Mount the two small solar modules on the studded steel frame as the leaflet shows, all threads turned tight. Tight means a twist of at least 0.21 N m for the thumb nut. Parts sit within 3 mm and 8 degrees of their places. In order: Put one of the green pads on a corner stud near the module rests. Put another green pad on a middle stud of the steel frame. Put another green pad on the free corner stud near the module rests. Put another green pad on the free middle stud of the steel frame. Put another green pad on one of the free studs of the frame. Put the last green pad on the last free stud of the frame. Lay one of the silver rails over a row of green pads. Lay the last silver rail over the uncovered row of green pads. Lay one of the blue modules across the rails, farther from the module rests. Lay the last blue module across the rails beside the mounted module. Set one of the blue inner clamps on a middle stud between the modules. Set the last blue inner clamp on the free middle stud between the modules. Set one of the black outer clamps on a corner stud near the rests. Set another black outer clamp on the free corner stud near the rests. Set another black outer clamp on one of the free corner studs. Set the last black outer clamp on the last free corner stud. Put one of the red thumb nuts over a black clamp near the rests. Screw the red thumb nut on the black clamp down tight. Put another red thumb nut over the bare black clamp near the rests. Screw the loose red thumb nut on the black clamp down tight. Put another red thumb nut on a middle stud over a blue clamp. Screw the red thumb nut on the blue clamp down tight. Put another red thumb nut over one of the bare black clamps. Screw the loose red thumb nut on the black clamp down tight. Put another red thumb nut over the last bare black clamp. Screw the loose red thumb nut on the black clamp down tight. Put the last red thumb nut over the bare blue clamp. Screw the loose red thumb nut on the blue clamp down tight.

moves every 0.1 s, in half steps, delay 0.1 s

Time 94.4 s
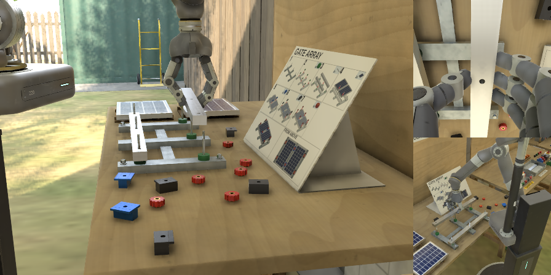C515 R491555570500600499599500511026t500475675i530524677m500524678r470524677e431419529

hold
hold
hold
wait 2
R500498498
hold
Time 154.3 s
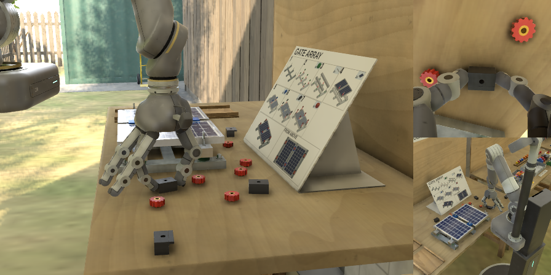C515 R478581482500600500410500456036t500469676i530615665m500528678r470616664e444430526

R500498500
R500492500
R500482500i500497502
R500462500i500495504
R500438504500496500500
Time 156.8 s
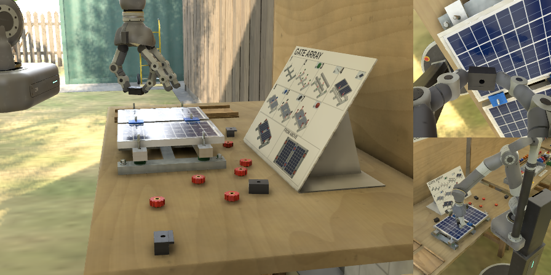C515 R450550597500600499597500475036t500469676i530610668m500528678r470610667e399412548

R482518585502452500500
R490512553504470500500e506516533
R495506524504486500500
hold
hold
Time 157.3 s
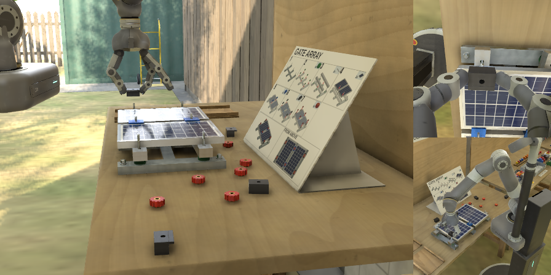C515 R445554617500600500599500515036t500469676i530610668m500528678r470610667e402417560

hold
hold
hold
R500514500
R500526500
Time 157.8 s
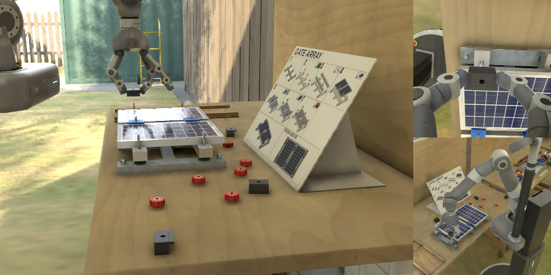C515 R446554617500600501599500515036t500469676i530610668m500528678r470610667e402417560

R500530500
R500526500500498500500
R500528498
R500530500
R500528500
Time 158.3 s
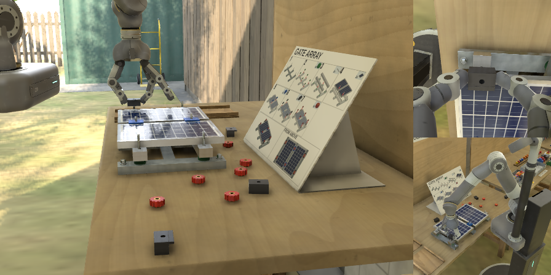C515 R446563617500600500599500515036t500469676i530610668m500528678r470610667e405420564

R500522500
R500514500
hold
hold
hold
Rt500501500m500497499
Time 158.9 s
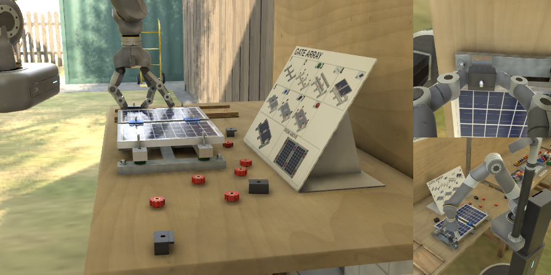C515 R446567617500600500599500515036t500469676i530610668m500528678r470610667e407422567

Rt500501500m500499500
Rt500498500m500502500
Rt500497500m500503500
Rt500496500m500504500
Rt500494500i500504497m500507500r500504497
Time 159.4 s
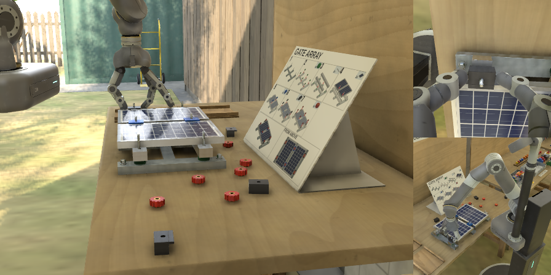C515 R446567617500600500599500515041t500466676i530610668m500531678r470610667e407422567

Ri500509494m500505500r500509494
Rt500497500i500511492r500509493
Ri500508493r500508494
Ri500505496r500506495
R500490498i500504496
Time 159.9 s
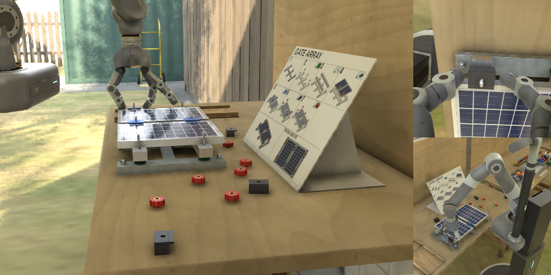C515 R446567617500600500599500515051t500462676i530620661m500536679r470621660e407422567

R500474498r500503498
R517460494500490500500i500505496
R546450487500474500500i500503497
R579456479500456502500i500503497
R604472472500442502500
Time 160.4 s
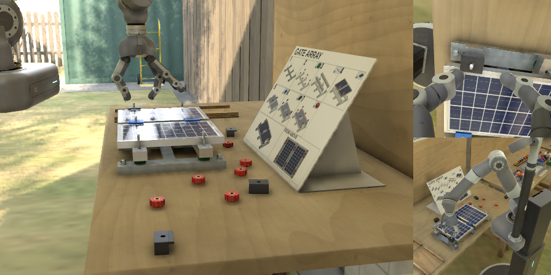C515 R453557615500600501596500529051t500462676i530623658m500536679r470625657e407419562

R618486467500434500500
R622494468500430500500
R620500467500430500500
R621508465500430498500
R621514465500432498500
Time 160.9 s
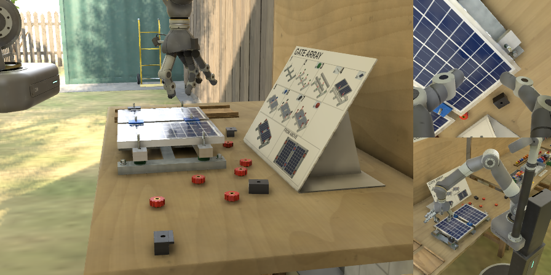C515 R485555607499600500559500581051t500462676i530624657m500536679r470625657e424424556

R618520467500432498500
R612532468500436498500
R600544471500442498500
R573548480500456498500
R537544490500478498500
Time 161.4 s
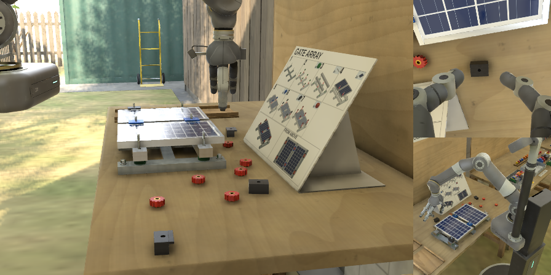C515 R516563598499600500502500600051t500462676i530624657m500536679r470625657e446439552

R510530499
R500512500500498498500
hold
hold
hold
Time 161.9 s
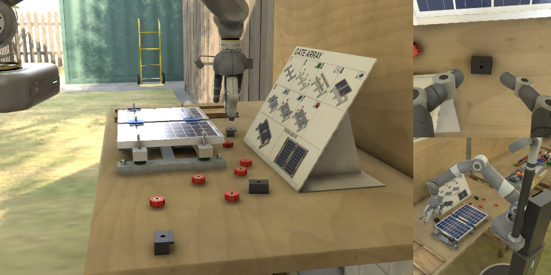C515 R519569597500600500496500600051t500462676i530624657m500536679r470625657e451444552

R500514500
R500528500500502500500
R500544500
R498550500
R498542500
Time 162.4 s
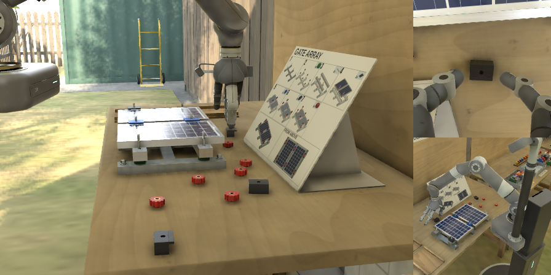C515 R518576597499600499497501600051t500462676i530624657m500536679r470625657e453447553

R500526500
R500512500502500498500
hold
hold
Rt500504500m500495500
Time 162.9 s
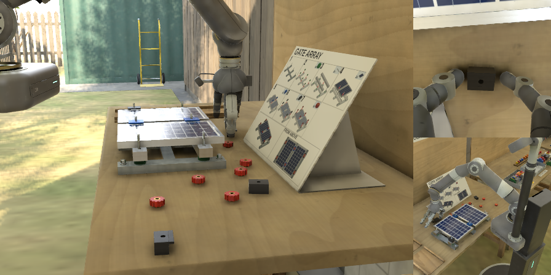C515 R518581597500600500497500600051t500462676i530624657m500536679r470625657e455450554

Rt500512500m500488500
Rt500503500i500498502m500495499r500499501
Rt500502500i500501500m500497500r500500499
Rt500502499m500496499
Rt500504499i500497502m500493499r500498502
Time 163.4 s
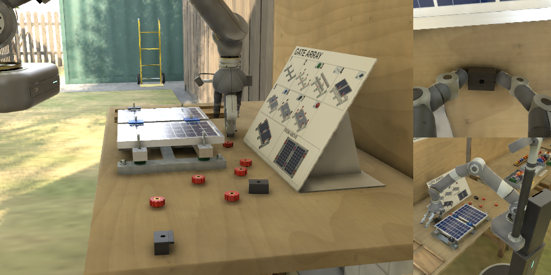C515 R518581597500600500497500600039t500467676i530625657m500530678r470623659e455450554

Ri500495505r500498502
Ri500495504m500495499r500498501
Rr500498502
Ri500498502r500498502
Ri500495503r500495503
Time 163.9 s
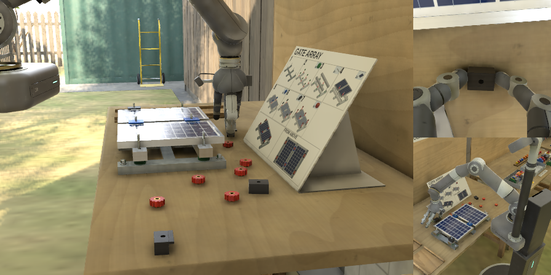C515 R518581597500600500497500600036t500468676i530618663m500528678r470618662e455450554

Rr500498501
R500494500
R500484500i500497502
R500466500
R496448504500506500500
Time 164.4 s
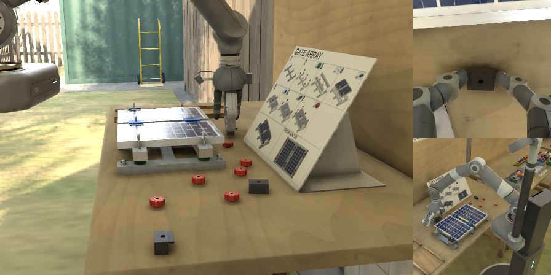C515 R518579598500600500497500600036t500468676i530612667m500528678r470611668e454449553

R474428517500530500500e458456513
R452416535500556502500
R434418549500576502500
R426434552498586502500
R423454554498588502500
